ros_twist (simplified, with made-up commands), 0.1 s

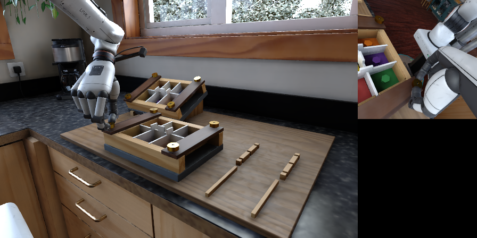R 450 230 88, 1 -1 -100, -77 -64 0, 8, tips 24 46 154, 25 87 156, 9 64 90, -14 60 80, -31 59 72. Base. Camera 147 -382 334, 65 68 -33, 71 -70 -3

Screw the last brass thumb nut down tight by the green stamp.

twist: {linear: {x: 0.000, y: 0.000, z: 0.000}, angular: {x: -0.01, y: 0.01, z: -1.96}}
gripper: {position: 0.000}
thumb: {thumb_x: 0.000, thumb_y: 0.000, thumb_z: 0.000}
index: {index_x: 0.000, index_y: 0.000, index_z: 0.000}
middle: {middle_x: 0.000, middle_y: 0.000, middle_z: 0.000}
ring: {ring_x: 0.000, ring_y: 0.000, ring_z: 0.000}
little: {little_x: 0.000, little_y: 0.000, little_z: 0.000}
cmd_vel: {linear: {x: 0.000, y: 0.000}, angular: {z: 0.00}}
